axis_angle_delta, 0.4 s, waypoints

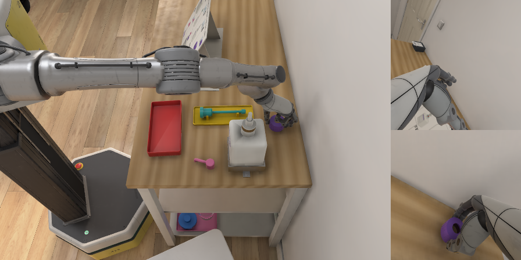R 808 -272 38, -1 0 -100, 86 -50 -1, 47, tips 13 19 134, 26 82 135, 8 82 136, -11 47 60. L 609 175 449, 51 -79 -34, -78 -59 19, 104, tips 9 10 133, 25 -112 135, 7 -113 135, -11 -113 131. Base. Camera 380 -828 927, 13 57 -81, 95 -32 -8

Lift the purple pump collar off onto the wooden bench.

right position: 0.0 0.0 -1.3; rotation: -0.10 -0.98 0.14 0.6; gripper: 5.0; thumb: 0.0 -0.1 -0.1; index: 0.0 0.2 0.0; middle: 0.0 0.2 0.0; ring: 0.0 0.0 0.0
left position: -0.1 -0.1 0.0; rotation: 0.78 -0.25 -0.58 0.1; middle: 0.0 0.0 0.0
